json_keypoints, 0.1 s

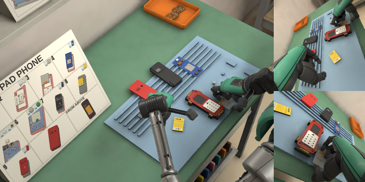R 314 -39 5, 0 0 -100, 100 -4 0, 31, tips 15 15 108, 16 79 108, 6 43 74, -10 41 66, -21 39 60. L 406 192 90, 0 0 -100, -42 91 0, 15, tips 16 -25 124, 15 -68 126, 6 -43 74, -10 -40 66, -21 -39 60. Base. Camera -29 835 1180, 41 -48 -78, -77 -64 -1
{"right": {"points": [313.5, -39.5, 125.2, 288.4, -38.6, 5.2, 338.9, -40.4, 5.2], "thumb": [15.5, 15.4, 107.5], "index": [15.8, 78.7, 108.0], "middle": [6.3, 43.3, 73.8], "ring": [-9.6, 40.7, 65.7], "little": [-21.4, 39.3, 59.7]}, "left": {"points": [405.7, 192.8, 210.0, 398.9, 208.4, 89.9, 413.7, 176.5, 90.1], "thumb": [15.5, -25.4, 124.4], "index": [15.1, -67.6, 125.8], "middle": [6.5, -43.5, 74.1], "ring": [-9.8, -40.1, 66.2], "little": [-21.3, -39.0, 59.8]}, "base": [0.0, 0.0, 0.000]}

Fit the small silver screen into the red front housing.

{"right": {"points": [313.6, -39.6, 124.9, 291.7, -38.7, 4.9, 336.1, -40.3, 5.0], "thumb": [16.5, 19.4, 106.5], "index": [16.8, 73.8, 108.0], "middle": [6.4, 43.4, 73.3], "little": [-21.3, 39.4, 59.7]}, "left": {"points": [406.0, 192.7, 209.9, 399.1, 208.3, 89.8, 413.9, 176.5, 90.0], "thumb": [16.0, -25.7, 124.4], "index": [15.6, -67.8, 124.9], "middle": [6.3, -43.3, 74.9], "ring": [-9.8, -40.1, 66.3], "little": [-21.1, -39.0, 59.9]}, "base": [0.0, -0.1, 0.000]}
